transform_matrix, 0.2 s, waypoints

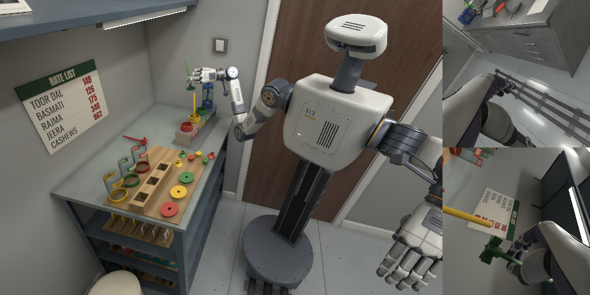R 139 -695 1164, 45 -87 -19, 89 41 21, 6, tips 15 35 124, 24 55 126, 6 57 125, -10 43 56, -22 42 51. L 400 310 1142, 0 0 -100, -100 0 0, 96, tips 15 12 123, 21 -106 124, 4 -106 125, -13 -107 122, -28 -104 102. Base. Camera 850 184 1589, -60 -52 -61, -70 72 7
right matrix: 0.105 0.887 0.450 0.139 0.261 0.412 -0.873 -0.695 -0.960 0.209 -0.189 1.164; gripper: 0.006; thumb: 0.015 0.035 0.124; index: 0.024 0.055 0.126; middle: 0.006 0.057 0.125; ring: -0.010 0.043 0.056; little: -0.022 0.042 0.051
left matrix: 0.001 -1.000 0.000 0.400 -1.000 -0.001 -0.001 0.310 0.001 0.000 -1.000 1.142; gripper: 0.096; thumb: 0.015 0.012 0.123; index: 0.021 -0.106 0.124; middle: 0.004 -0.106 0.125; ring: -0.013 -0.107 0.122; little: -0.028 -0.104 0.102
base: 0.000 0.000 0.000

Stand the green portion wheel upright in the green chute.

right matrix: 0.108 0.878 0.466 0.106 0.160 0.447 -0.880 -0.690 -0.981 0.170 -0.093 1.118; gripper: 0.000; thumb: 0.016 0.044 0.121; index: 0.023 0.050 0.124; middle: 0.006 0.052 0.123; little: -0.021 0.042 0.051
